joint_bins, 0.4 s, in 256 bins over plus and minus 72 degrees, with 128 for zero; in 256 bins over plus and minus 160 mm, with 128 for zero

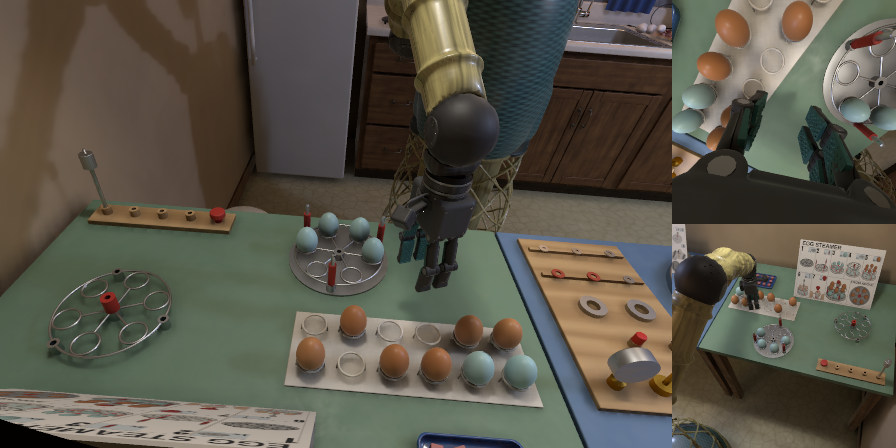R joints 131 0 28 85 -27 -52 85, 818 13 117, 0 0 -100, -75 -66 0, 53. Torso joints 532. Base. Camera 1285 33 541, -73 -27 -62, -39 92 6

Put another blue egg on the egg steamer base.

116 114 127 99 137 117 142 120 129 128 128 128
